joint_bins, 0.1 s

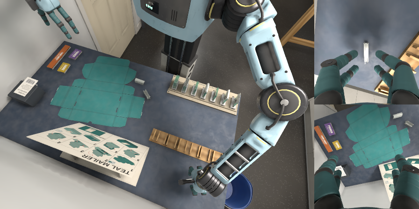R joints 89 93 -76 132 99 -100 -50, 333 -340 410, 0 0 -100, 0 100 0, 112, tips 19 -66 131, 19 66 131, -19 66 131, -19 -66 131. L joints 63 56 -106 63 -87 50 -133, 462 442 67, 0 0 -100, -78 -63 0, 35, tips 19 25 131, 19 -25 131, -19 -26 131, -19 25 131. Torso joints 880. Base. Camera 560 285 830, -36 -24 -90, -58 81 2

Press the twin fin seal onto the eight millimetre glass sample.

128 128 128 128 128 128 128 255 128 128 128 128 128 128 128 128 128 128 128 128 128 127 128 127 128 128 128 79 128 128 128 128 128 128 128 128 128 128 128 128 128 128 128 128
